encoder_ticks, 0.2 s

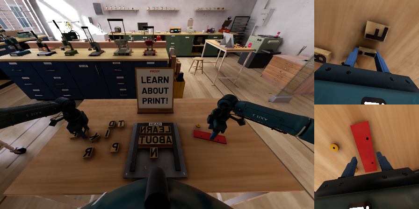R joints 67 57 -81 98 -104 82 -34, 457 -299 45, 0 0 -100, -97 26 0, 59. L joints 86 62 -111 83 -89 65 -54, 474 414 20, 0 0 -100, 97 26 0, 48. Torso joints 477. Base. Head 0 40. Camera 114 0 534, 77 0 -64, 0 -100 0
2811,2697,1126,3163,869,2977,1664,59,3022,2752,790,2987,1040,2793,1432,48,477,0,0,2048,2048,2504

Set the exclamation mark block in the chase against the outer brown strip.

2811,2697,1126,3164,869,2977,1664,59,3040,2762,797,3001,1041,2815,1434,42,477,0,0,2048,2048,2504
